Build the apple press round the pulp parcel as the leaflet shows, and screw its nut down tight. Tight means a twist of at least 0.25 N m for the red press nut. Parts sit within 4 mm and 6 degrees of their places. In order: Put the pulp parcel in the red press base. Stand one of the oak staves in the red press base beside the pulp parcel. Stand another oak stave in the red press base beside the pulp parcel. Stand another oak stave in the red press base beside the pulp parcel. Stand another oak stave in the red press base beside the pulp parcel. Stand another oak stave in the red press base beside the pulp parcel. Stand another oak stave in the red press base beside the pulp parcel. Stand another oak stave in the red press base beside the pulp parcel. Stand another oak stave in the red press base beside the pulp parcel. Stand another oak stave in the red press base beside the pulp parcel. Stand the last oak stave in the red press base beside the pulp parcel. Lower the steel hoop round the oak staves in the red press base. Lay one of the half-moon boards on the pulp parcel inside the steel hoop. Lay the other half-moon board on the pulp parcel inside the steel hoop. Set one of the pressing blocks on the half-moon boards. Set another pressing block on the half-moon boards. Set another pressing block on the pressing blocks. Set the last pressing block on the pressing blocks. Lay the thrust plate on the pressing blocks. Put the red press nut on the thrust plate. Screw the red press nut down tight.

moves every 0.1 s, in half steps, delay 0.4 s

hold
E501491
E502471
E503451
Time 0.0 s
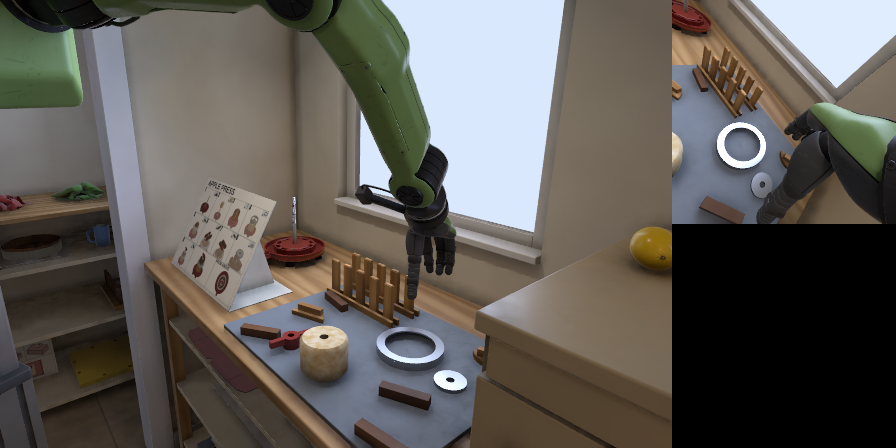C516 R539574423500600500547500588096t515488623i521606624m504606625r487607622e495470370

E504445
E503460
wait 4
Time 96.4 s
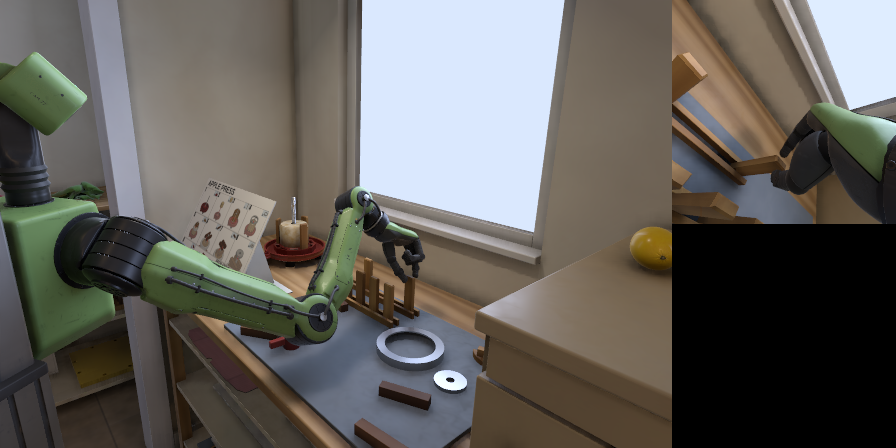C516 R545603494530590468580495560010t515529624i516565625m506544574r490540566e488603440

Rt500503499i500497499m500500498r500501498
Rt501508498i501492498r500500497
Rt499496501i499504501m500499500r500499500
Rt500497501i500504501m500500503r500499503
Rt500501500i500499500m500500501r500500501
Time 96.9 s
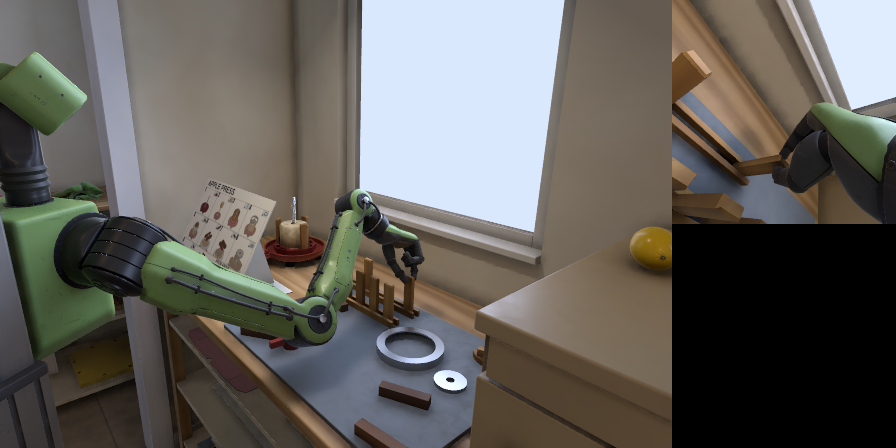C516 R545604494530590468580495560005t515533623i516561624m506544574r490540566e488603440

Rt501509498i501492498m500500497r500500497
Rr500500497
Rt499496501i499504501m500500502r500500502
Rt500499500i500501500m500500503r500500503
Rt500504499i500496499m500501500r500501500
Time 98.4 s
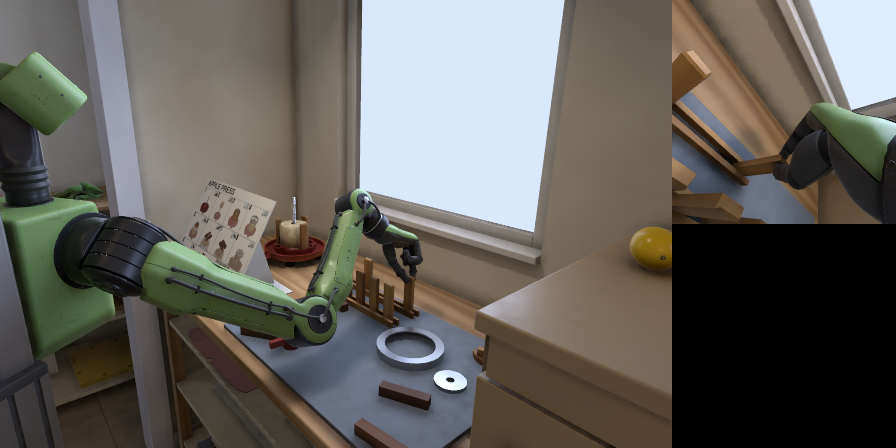C516 R545604494530590468580495560000t515537623i516557625m506544568r490540560e488603440

R504406479508502488500
R506408466513508480500m500501499r500501499
R505420460518508473500
R502432465518506469500
R498440477517500468500
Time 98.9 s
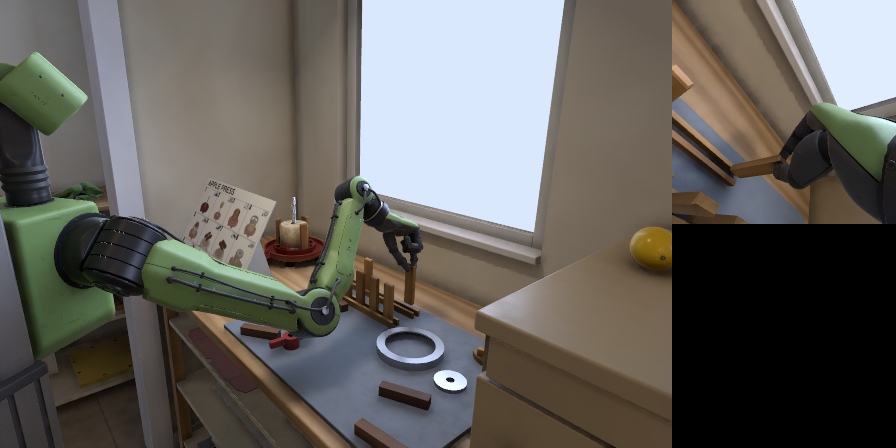C516 R545593493532590469579493561000t515537624i516557625m507544564r490542557e490599442

R498442489515494467500
R494442501515490467500
R493444507513486466500
R490446515512484467500
R488446518509482468500
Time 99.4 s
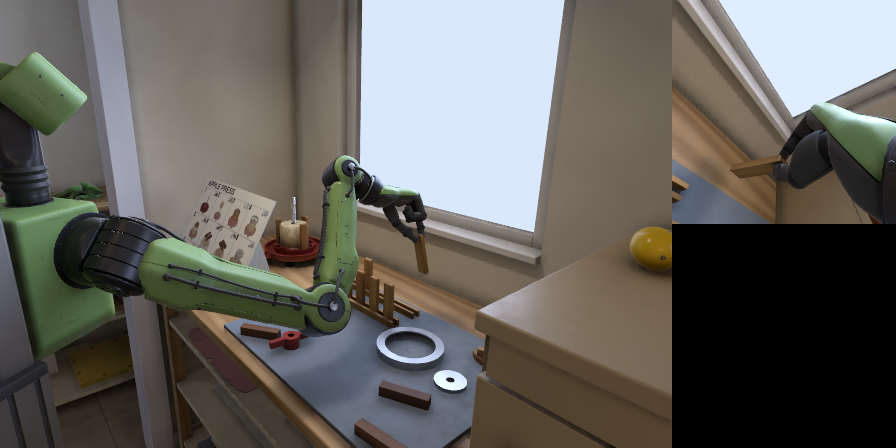C516 R547573486551584480577466554000t515537624i516557625m507545563r490543556e495594433

R486448522508480469500
R483450522508480469500
R480452523507478468500
R477454523507478468500
R476460522504478469500
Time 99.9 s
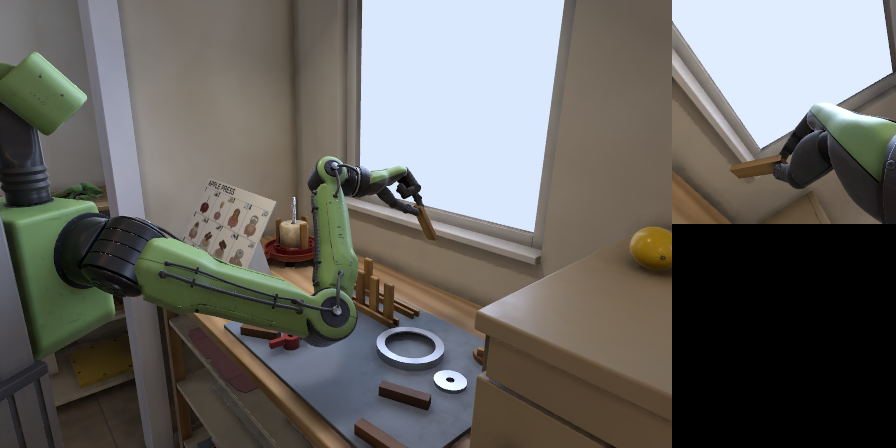C516 R546558488575566498555439557000t515537624i516557625m507545563r490543556e497593424

R475464519503476471500
R479476517500476471500
R484490516495474475500
R502516516489472483500
R524542518482470495500
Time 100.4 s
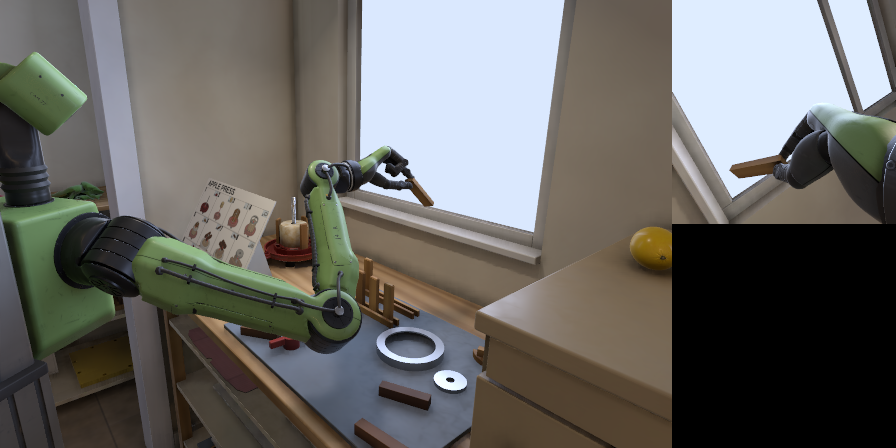C516 R541545495589543517525425561000t515537624i516557625m507545563r490543556e499590416

R548558518476474508500
R568562517473480516500
R584556518471486522500
R595546516472488524500
R597530514471490526500
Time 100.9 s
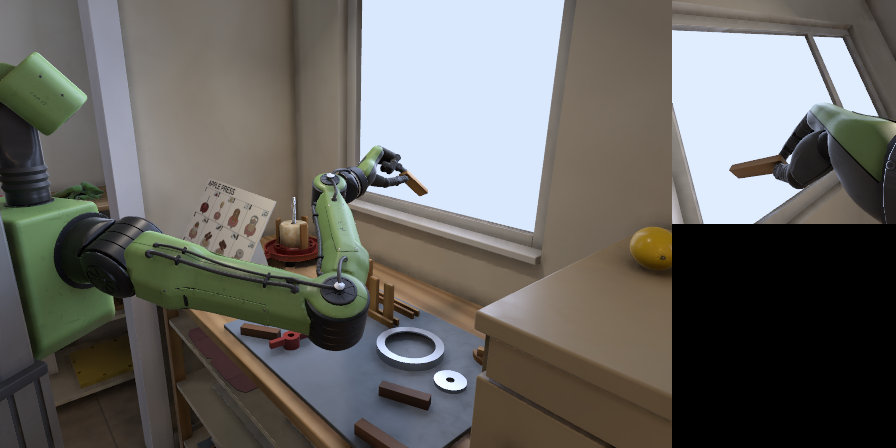C516 R540545500589528536496427568000t515537624i516557625m507545563r490543556e502571395

R594516510471492526500
R584498511471494526500t502510497
R570484511473496525500
R550470512473496525500
R527464513471496526500
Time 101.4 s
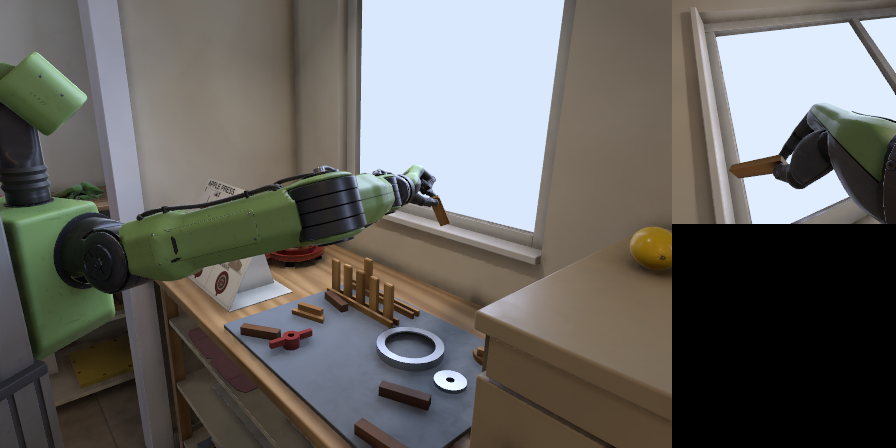C516 R561559503576552538496445584000t515537624i516557625m507545563r490543556e498533398

R503458517471496526500
R482458519471496526500
R461458519472498524500
R443462520472498524500
R450474514478500519500
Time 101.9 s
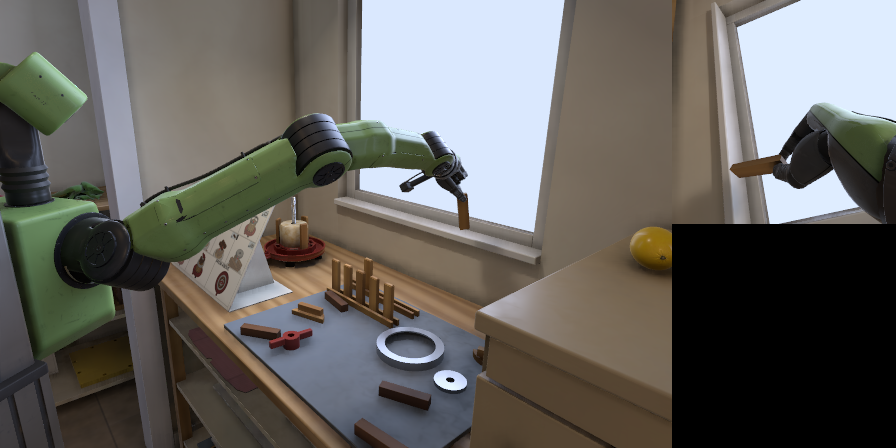C516 R576555506560576525501468595000t515537624i516557625m507545563r490543556e494520424

R472488506
R494498498498500503500
hold
hold
B500500503
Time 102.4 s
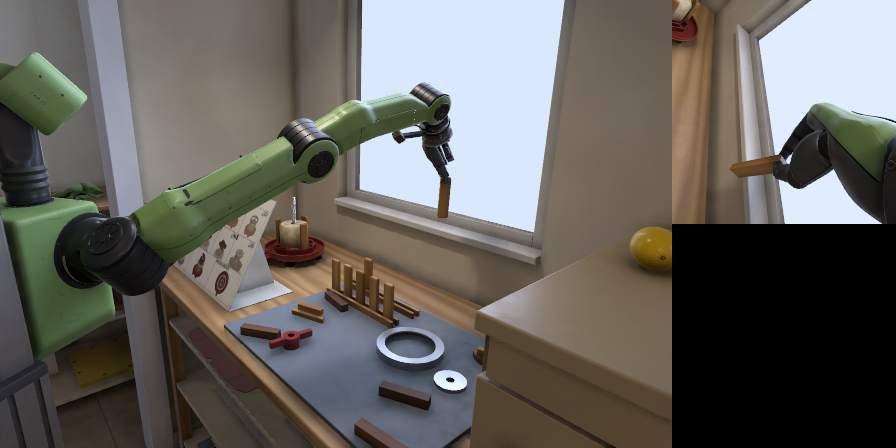C516 R565546510542591506503493600000t515537624i516557625m507545563r490543556e489524447

B500500512
B500500525
R498498503 B500500539
B500500551
R496498505 B500500561
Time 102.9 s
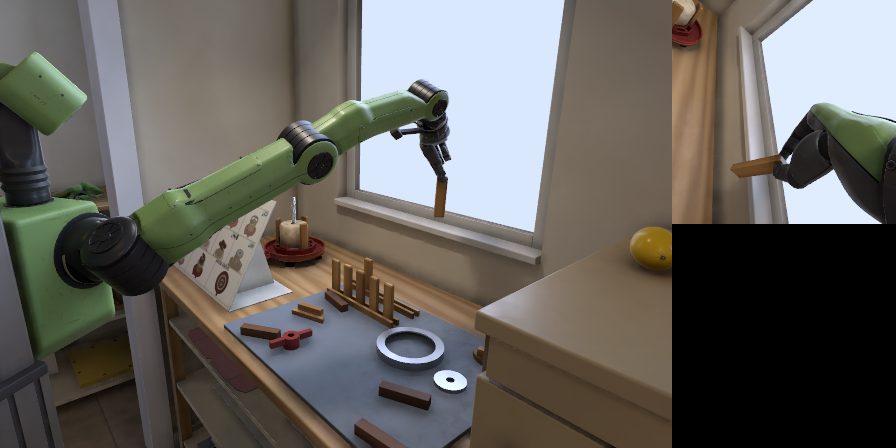C516 R564546510540591505503494600000t515537624i516557625m507545563r490543556e489524448

R497500503 B500500568
R497500503 B500500574
B500500578
B500500580
B500500580
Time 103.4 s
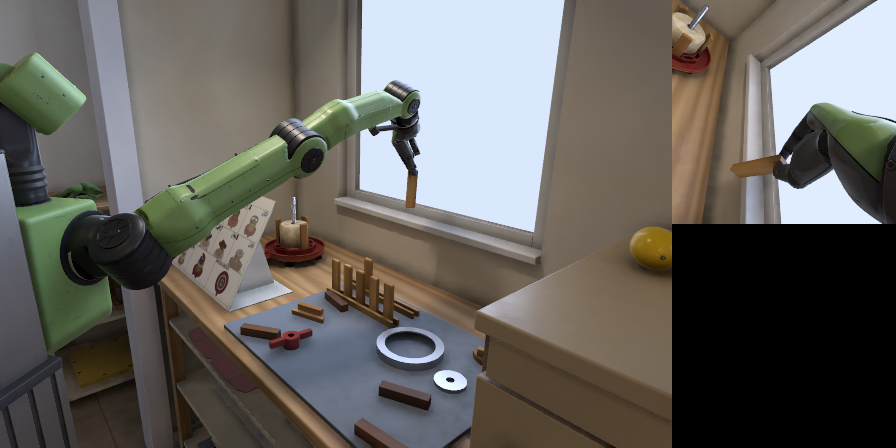C516 R548546537539591511488494599000t515537624i516557625m507545563r490543556e482524464

B500500577
B500500572
B500500565
B500500556
B500500546
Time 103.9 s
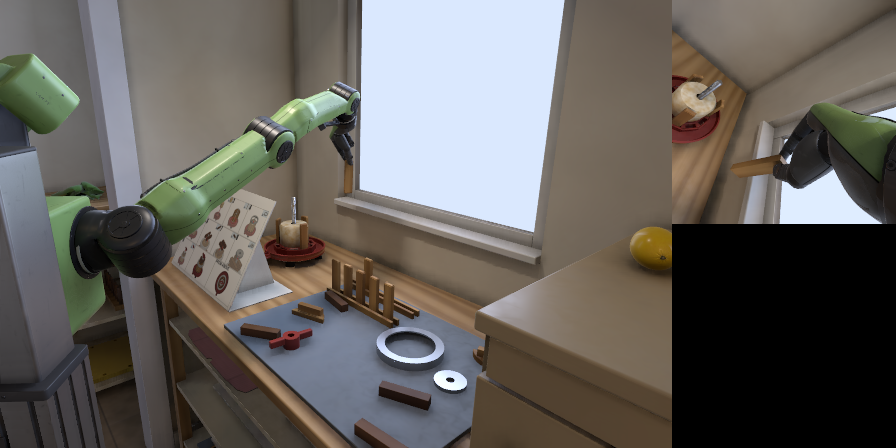C516 R506546581535591521461494592000t515537624i516557625m507545563r490543556e463524493

R504500499 B500500533
B500500520
R505500496 B500500508
R505498496
hold
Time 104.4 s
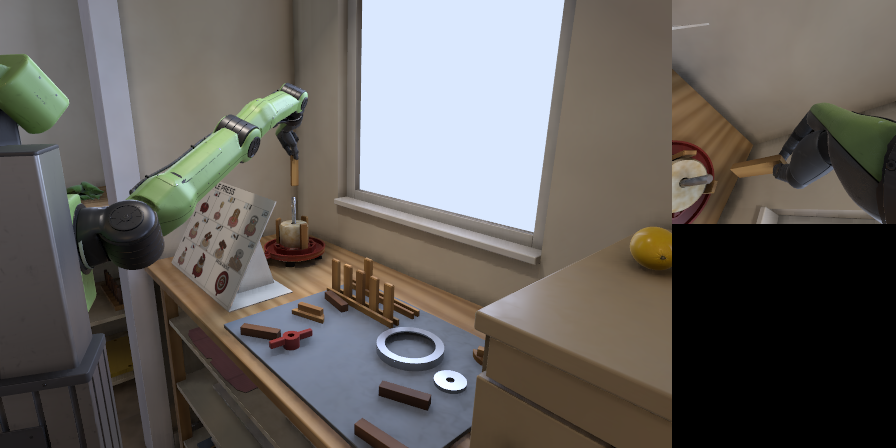C516 R465546606529591528442494581000t515537624i516557625m507545563r490543556e443524511

hold
hold
R500498500
R500488500e500490500
R500476500e500476500
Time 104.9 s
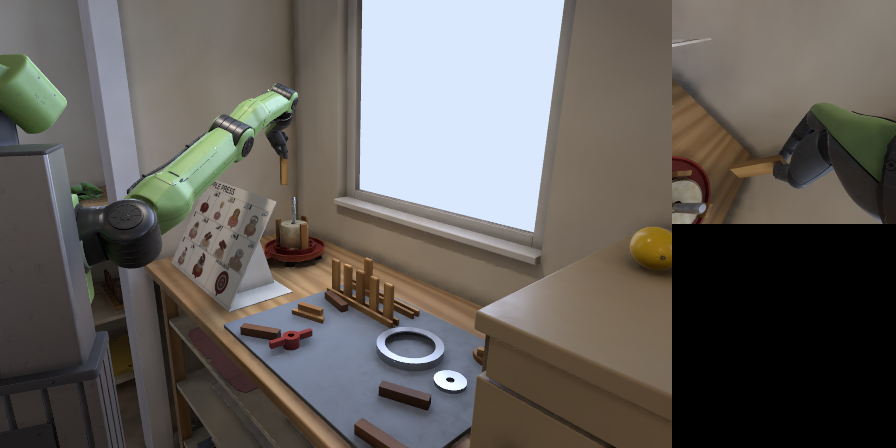C516 R459546609528591529439494579000t515537624i516557625m507545563r490543556e440524513

R498470501e500470500
R498478499e500478500
R500492500
hold
hold
hold
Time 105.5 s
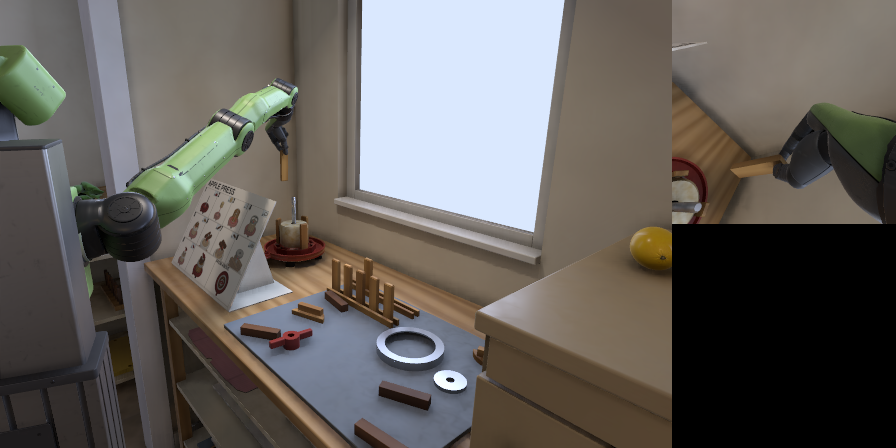C516 R459542609528591529439494579000t515537624i516557625m507545563r490543556e440520513

hold
R498542507499498502500
R498586513499496502500
R498612513501496502500
R496610507
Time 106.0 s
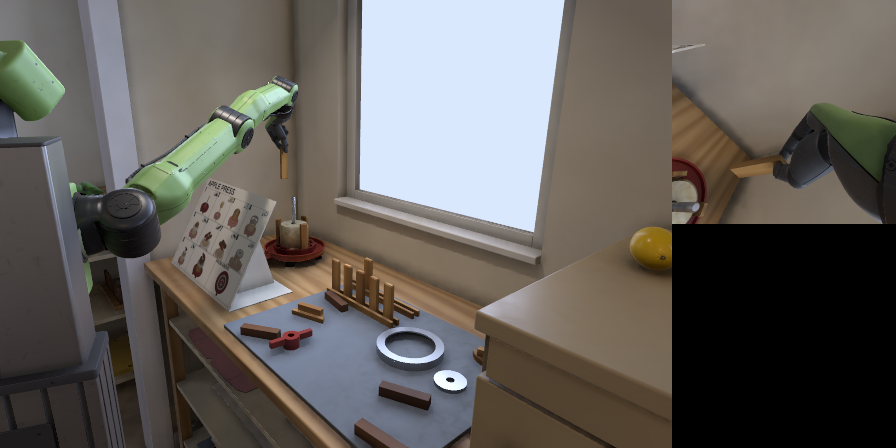C516 R459541609528591529439494579000t515537624i516557625m507545563r490543556e440519513

R494606500502498499500
R494602495504500499500
R496600493503502497500
R497596490503502497500
R498580488503502495500
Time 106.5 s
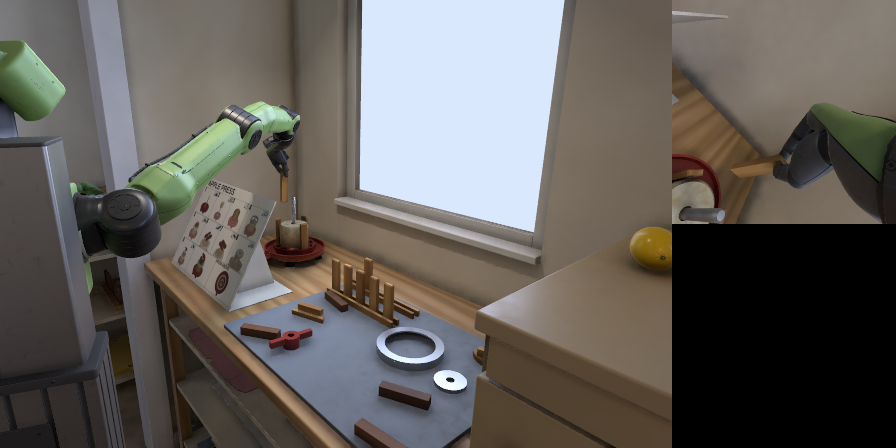C516 R458564611526592530437493578000t515537624i516557625m507545563r490543556e445519510

R499558490503502497500
R500530494501502498500
hold
R500500500
hold
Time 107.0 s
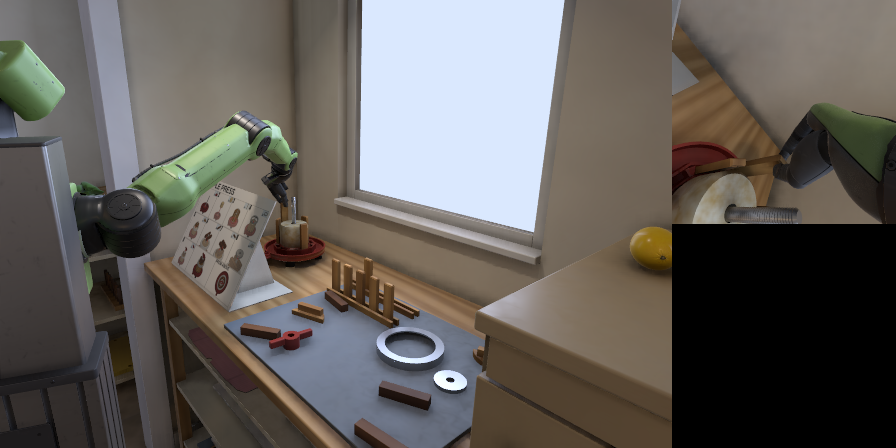C516 R458588609530590532438493578000t515537624i516557625m507545563r490543556e451522508

R498500499
R498508499
R498518499501500498500
R498522499
R498522499501502498500e499506502
R498520499
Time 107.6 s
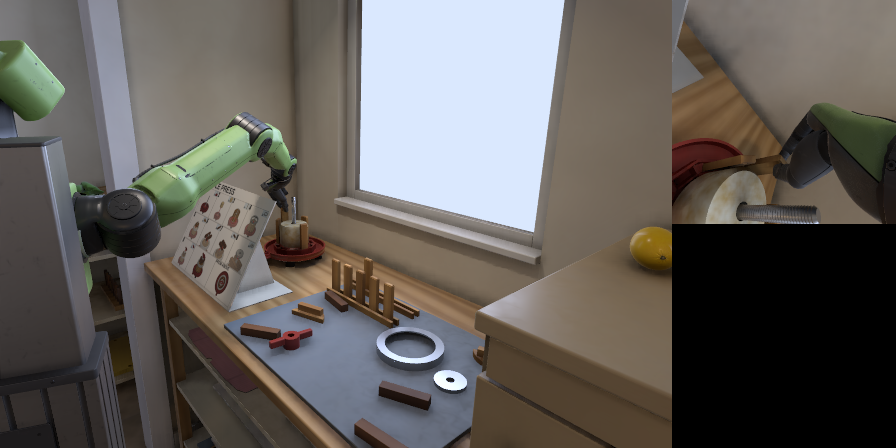C516 R458591609530590532439493579000t515537624i516557625m507545563r490543556e451523508

R498518499501502498500
R498514499499502498500
hold
hold
hold
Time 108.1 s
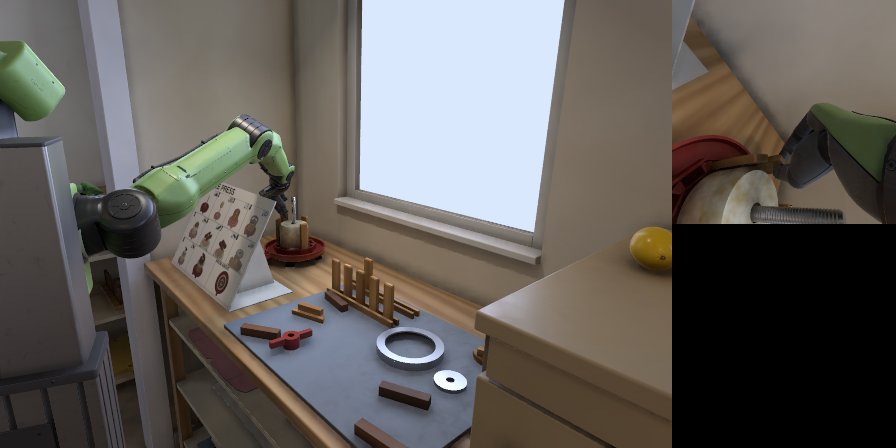C516 R457596608533589532440494579000t515537624i516557625m507545563r490543556e451524509

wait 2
Rt501505499i501495499
Rt501500500i500499500
Rt500498500i500501500
Rt500497500i500503500
Rt500497500i500504500
Rt500497500
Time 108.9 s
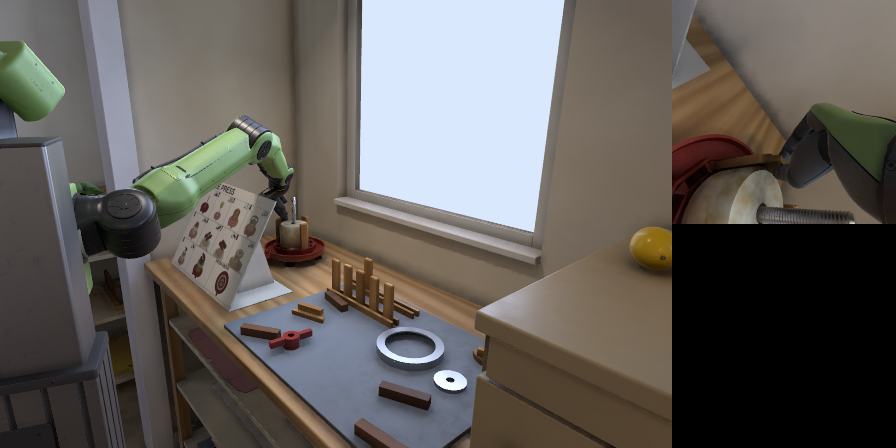C516 R457597608534589532440494580000t516536624i516558625m507545563r490543556e451525509

Rt500497500
Rt500497500
Rt500499500
hold
R498484499499498502500
R495458497498496507500
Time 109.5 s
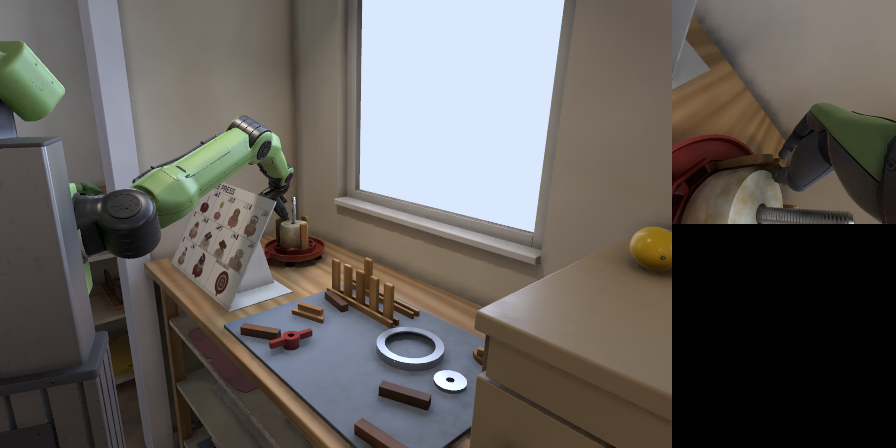C516 R457597608534589532440494580006t515533624i516562625m507545563r490543556e451525509

R486444494496498516500t500499500m500500502r500499503
R469452486494506527500i499501500m500499507r500498506
R455466482491514534500t500495501i499504500m500500506r500498508
R449478482490516535500m500498505r500498506
R448482480490516535500m500498504r500499504
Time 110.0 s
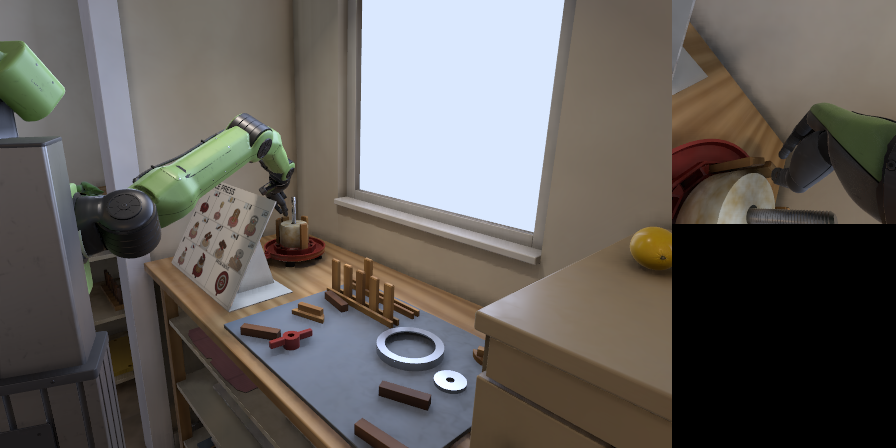C516 R457592608530590532439493579007t515532624i516562625m507545563r490543556e451523509

R449482478490516534500i500501500m500500505r500500502
R451480475488518535500
R451480475487518533500m500501502r500500501
R459484481489512526500
hold
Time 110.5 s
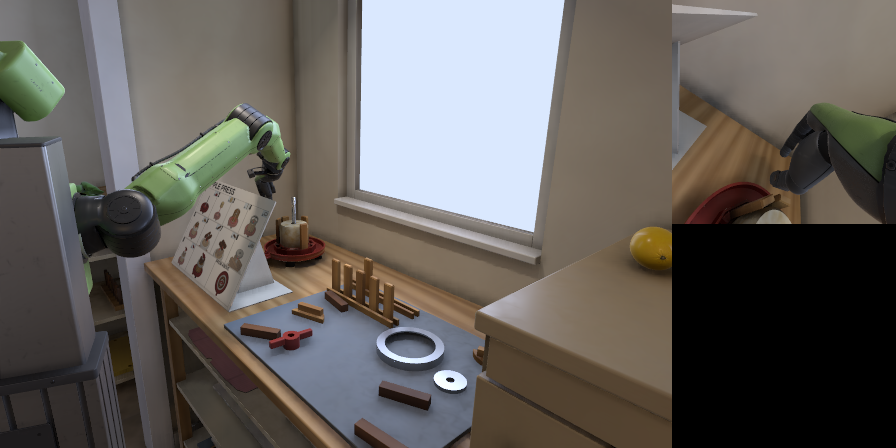C516 R444585603505598522452483586012t515527625i515566625m507542571r490540565e452518505

R494498495
hold
hold
hold
R500500500500502500500
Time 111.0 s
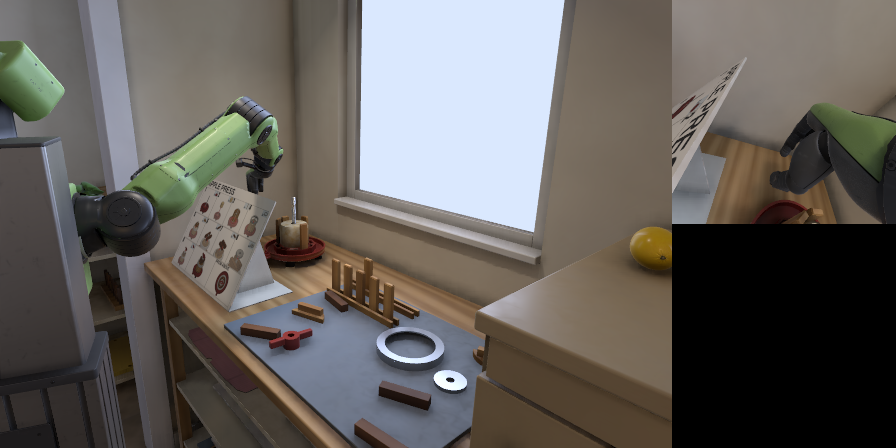C516 R434581599487598514465482592013t515527625i515567625m507543574r490540566e453514502

B500500495
R500500500 B500500486
B500500475
R503498497 B500500465
B500500455
R504500499 B500500446
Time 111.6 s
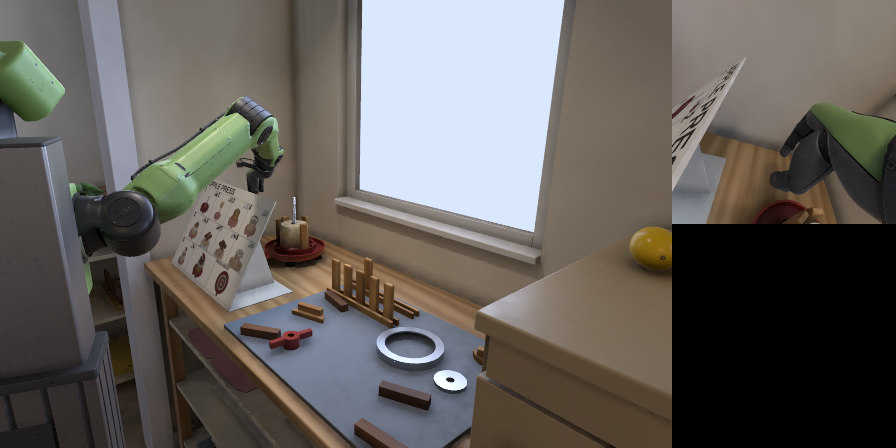C516 R435582598486598514466482592013t515527625i515567625m507543574r490540566e454514502

R502500499500500500500 B500500438
B500500431
B500500426
R502498499 B500500422
B500500418
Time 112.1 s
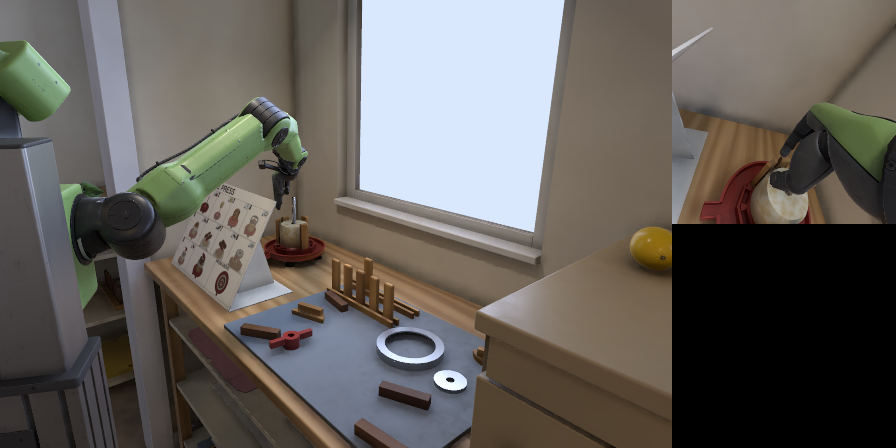C516 R459582588488598516479482596013t515527625i515567625m507543574r490540566e465515490

B500500416
B500500416
B500500417
B500500419
B500500423
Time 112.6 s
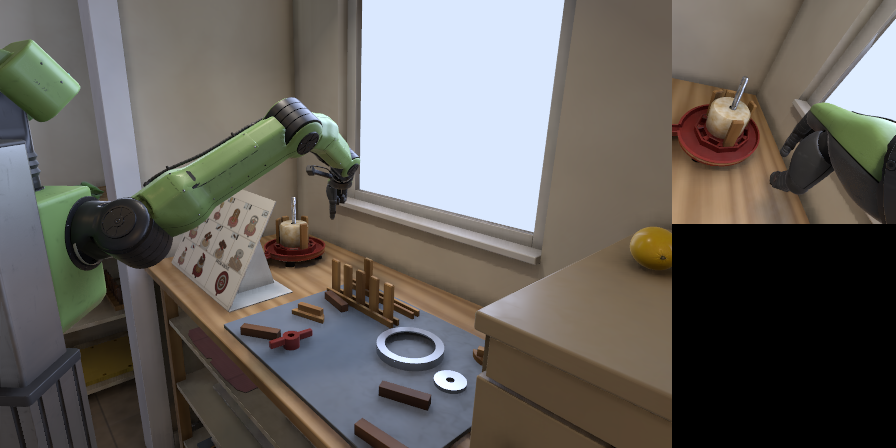C516 R504582559493598518505482598013t515527625i515567625m507543574r490540566e483515463

B500500428
B500500434
B500500441
B500500450
R498500504 B500500460
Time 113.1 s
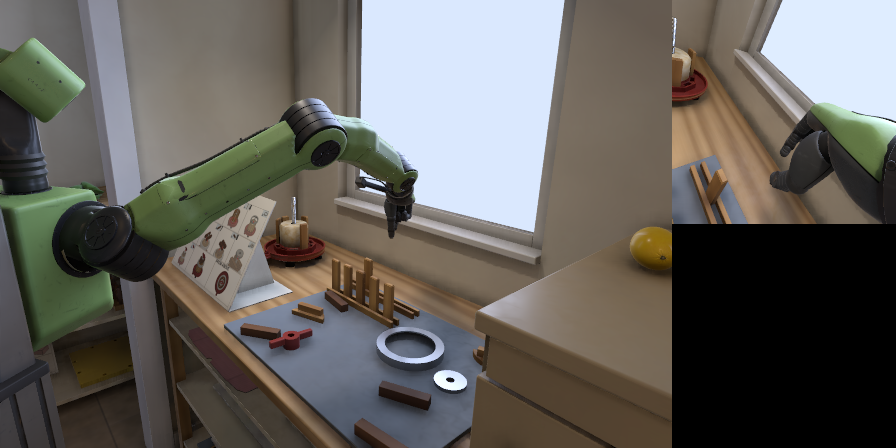C516 R541582514498598520534482592013t515527625i515567625m507543574r490540566e493515429

B500500469
R497500503 B500500479
B500500489
R499500504
hold
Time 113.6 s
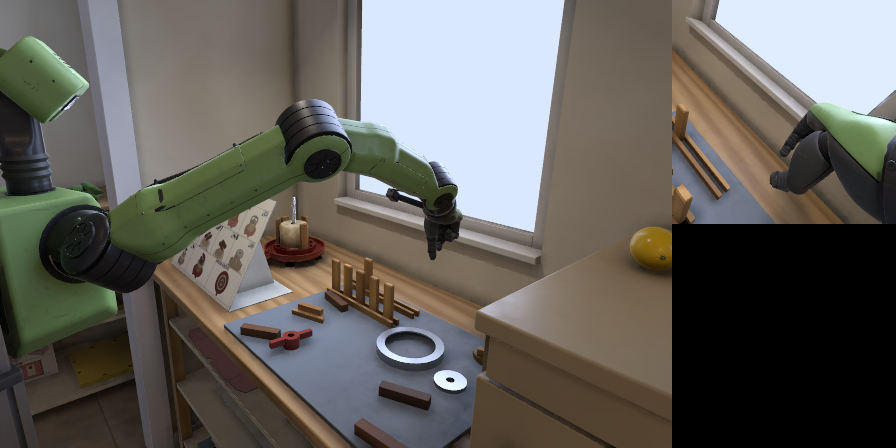C516 R558582479502598520552482584013t515527625i515567625m507543574r490540566e493515404

hold
hold
hold
R477514511507508511500
R452526522511516523500
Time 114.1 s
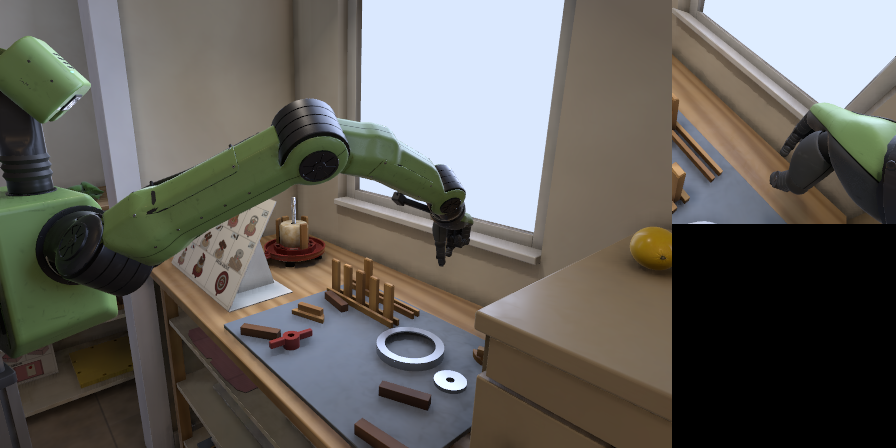C516 R560582472503598519555482582013t515527625i515567625m507543574r490540566e493514400

R440532526514520528500
R438530525514522528500
R437528523515522530500
R436524520513520530500
R434522520513520530500
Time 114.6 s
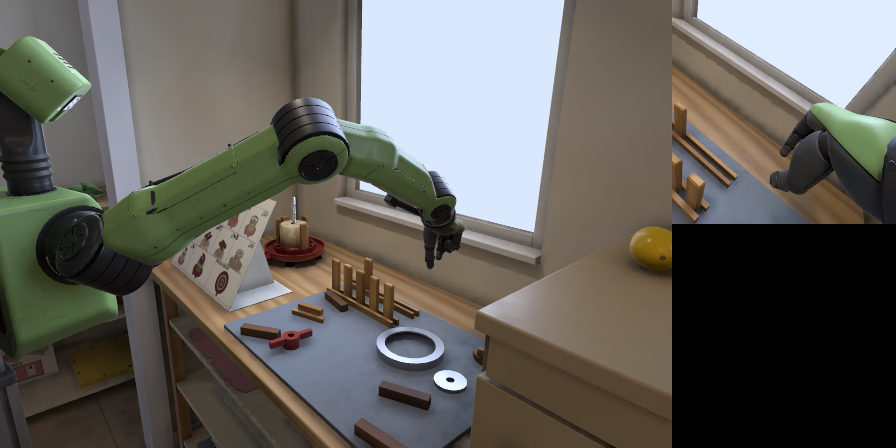C516 R554585475495597524562484577013t515527625i515567625m507543574r490540566e493514399

R437520517512518527500
R459512509509512518500
R484504503
hold
hold
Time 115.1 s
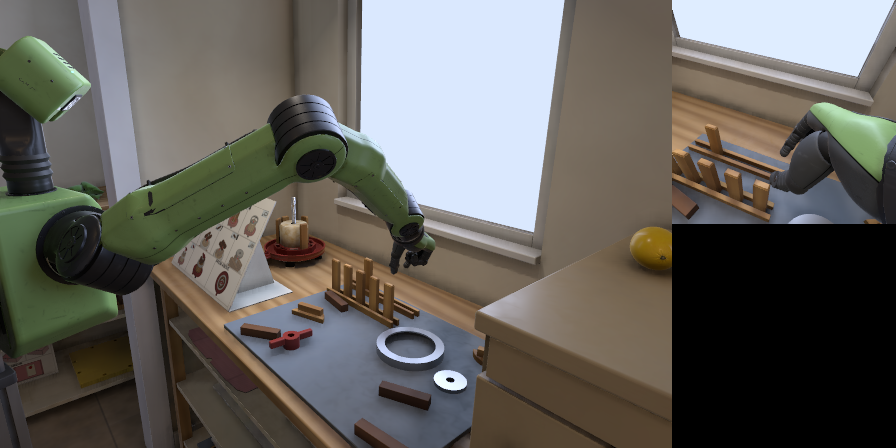C516 R536592481476589538579495562013t515527625i515567625m507543574r490540566e492513397

hold
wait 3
R498522499496500499500
R496540501491502495500
R495544502489502494500
R497536503491502495500t500502500i500499500
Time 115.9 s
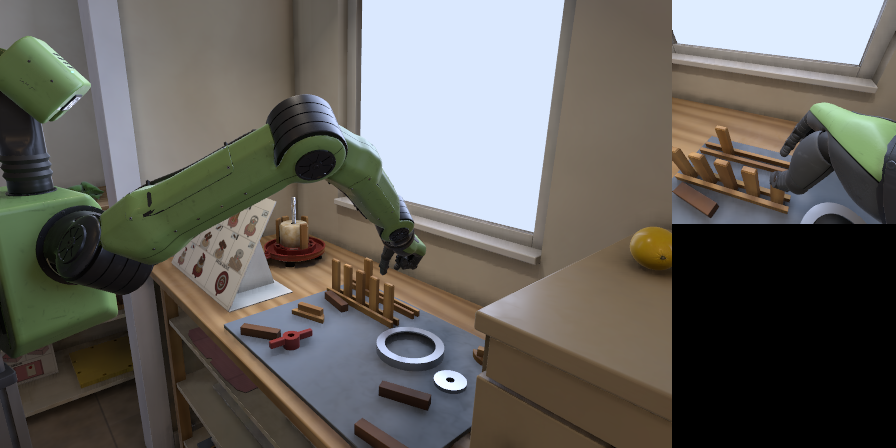C516 R533593482473587541581497559013t515527625i515567625m507543574r490540566e492513396

R497528501493502496500t500506499i500495499
R500520500495502496500t500503500i500497500
R500512500t500505499i500496499
Rt500499500i500501500
Ri500501500
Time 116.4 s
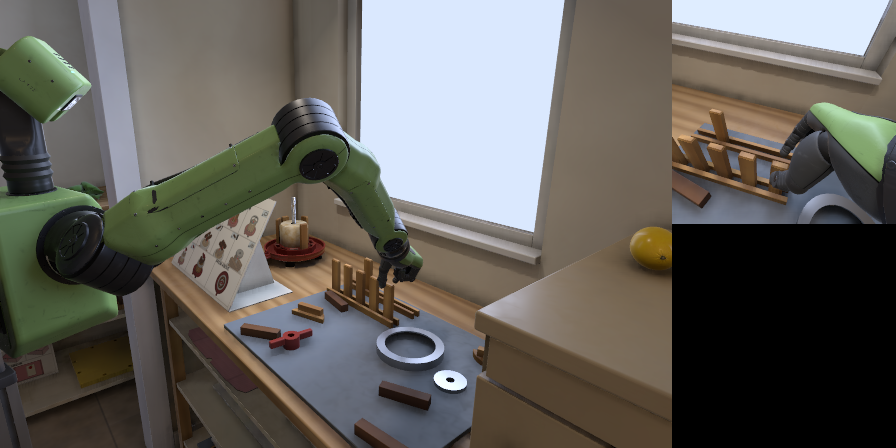C516 R532602482476590536582498558012t515528625i515566625m507543574r490540566e493514401

Rt500502501i500498501
Rt500504500
Rt500505500i500496500
Rt500506500i501494500
Ri501494500
Rt500505500i501494500
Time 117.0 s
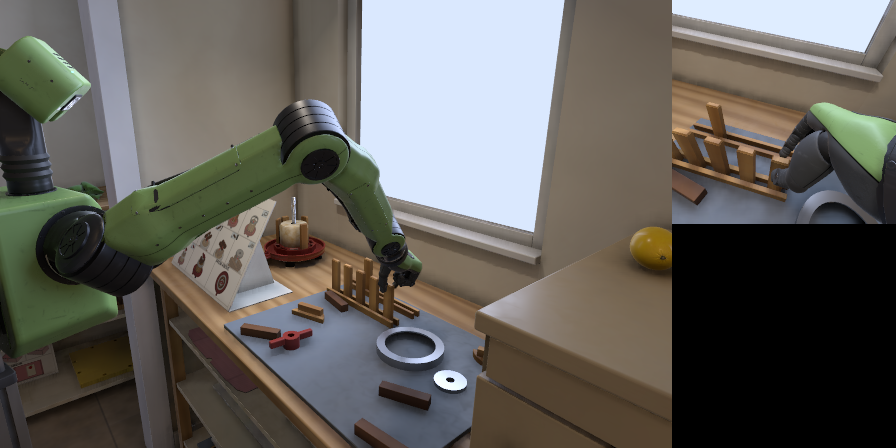C516 R532604482478591535582498557008t515531624i515563625m507543574r490540566e493515403

Rt500504498i500496498
Rt500508496i501492496m500500498r500501498
Rt501512495i502489495m500500497r500500497
Rm500500497
Rm500500497r500500497
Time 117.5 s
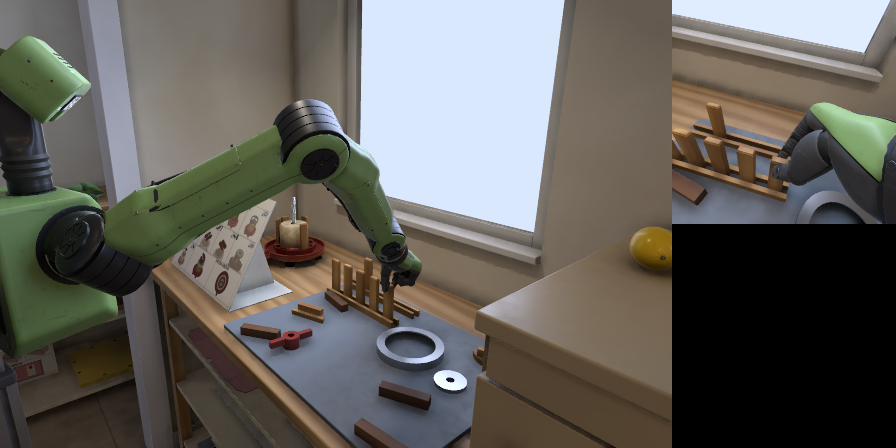C516 R532604482478591535582498557000t515536625i516558627m507543574r490540566e493515403

Rm500500497r500500497
Rm500500497
R500498500500498500500m500500497r500500497
R500486500502496501500
R503468499503492503500m500500497r500501497
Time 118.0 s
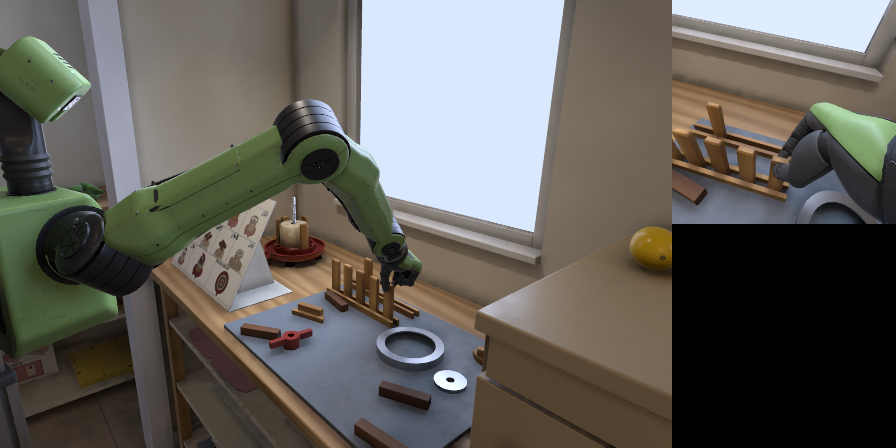C516 R532604482478591535582498557000t515537624i516557625m507544571r490540563e493515403

R510442497502486505500
R517422493504482508500m500500497r500501498
R534416482504484508500
R548424466504488508500
R562436449504492506500t502511497m500501499r499502499
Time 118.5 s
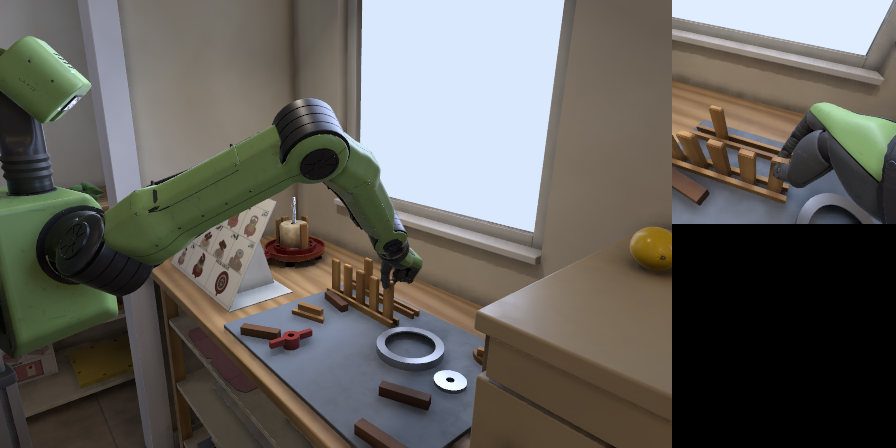C516 R532601482476591535580498560000t515537624i516557625m507544566r490541558e493514401

R568448439
R567454434501498503500
R564456431
R562454430498502499500
R558454429
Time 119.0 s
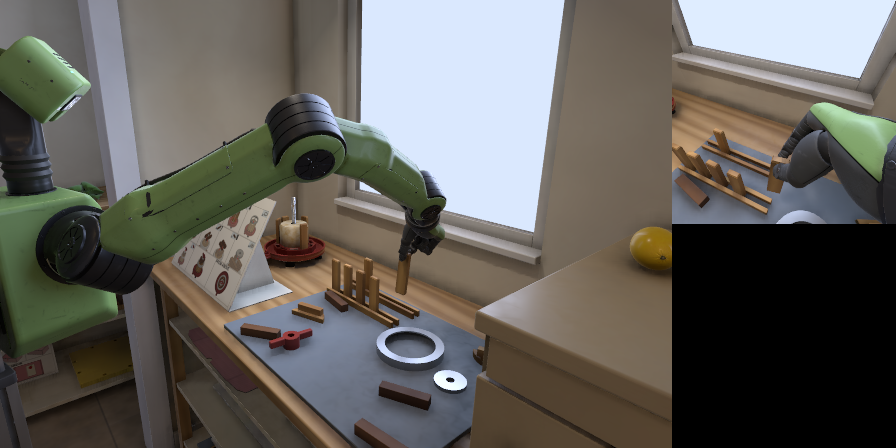C516 R542582475467588534572501569000t515537624i516557625m507544563r490542556e492513395

R554452428497504497500
R549454430498506495500
R530470455497504497500
hold
hold
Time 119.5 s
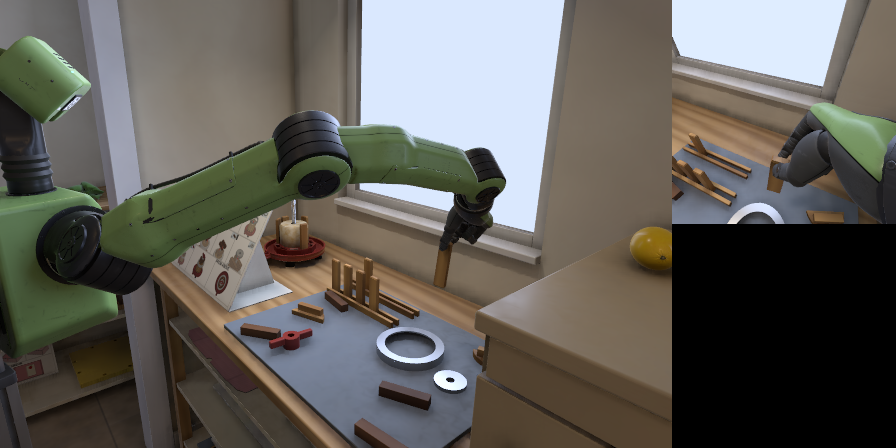C516 R559569457466587535573501569000t516537624i516557625m507545563r489544555e494518391

hold
R500500500
hold
B500500502
B500500509
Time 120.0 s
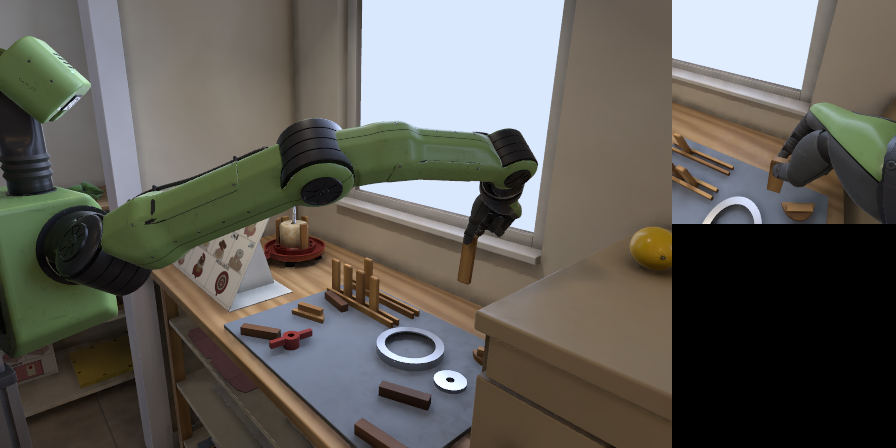C516 R566563447469589534574501567000t516537624i516557625m507545563r489544555e495520392

B500500521
R499500504 B500500533
B500500543
R498500506 B500500552
B500500561
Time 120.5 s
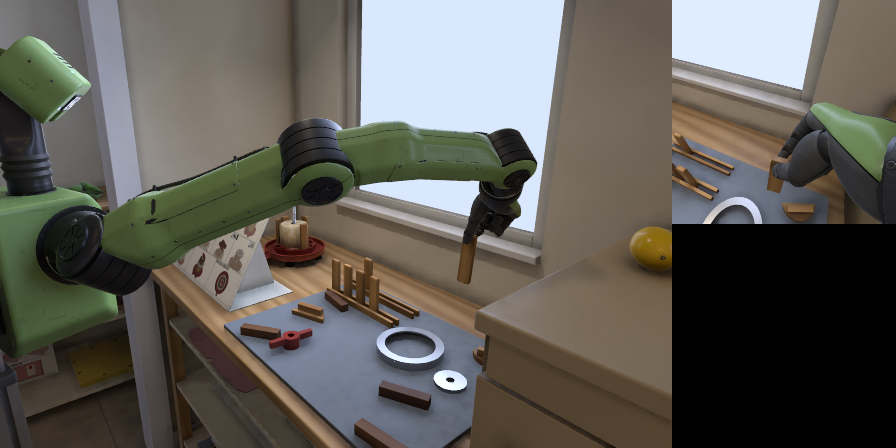C516 R566563449468589534574501567000t516537624i516557625m507545563r489544555e495520393

R498498504 B500500569
B500500574
B500500578
B500500581
B500500583
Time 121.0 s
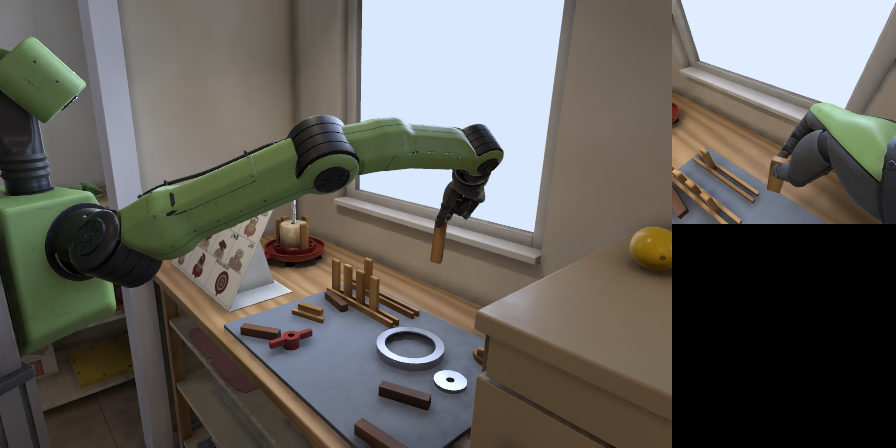C516 R557563480463589528562501578000t516537624i516557625m507545563r489544555e497520413

R499500501 B500500583
B500500581
B500500578
B500500572
B500500566
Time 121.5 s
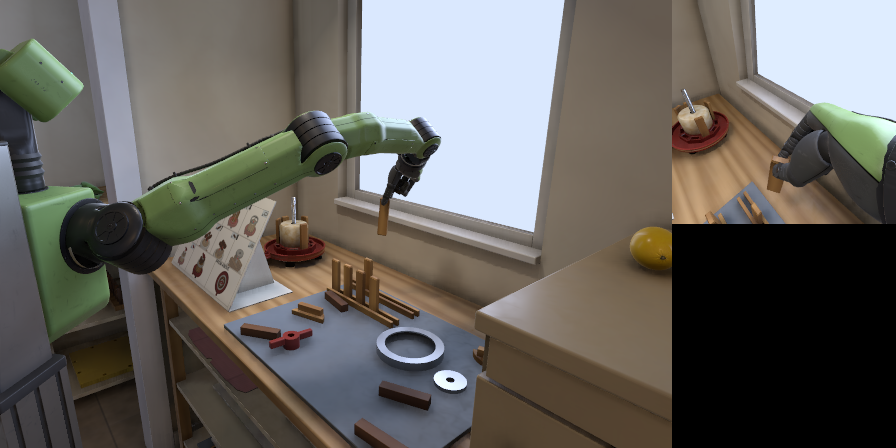C516 R530563529457589517538501593000t516537624i516557625m507545563r489544555e492520447

B500500558
R502498499 B500500550
B500500540
R503500496 B500500529
B500500517
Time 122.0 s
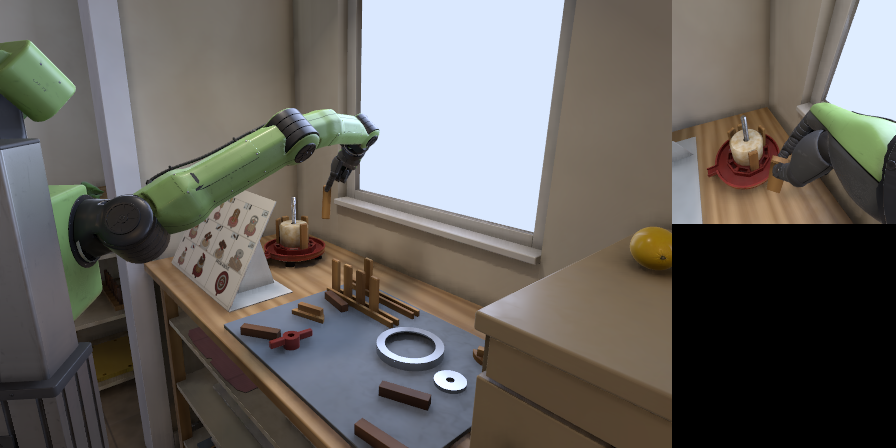C516 R493563567454589504511501599000t516537624i516557625m507545563r489544555e478520478

R506500498 B500500507
R504498499
hold
hold
hold
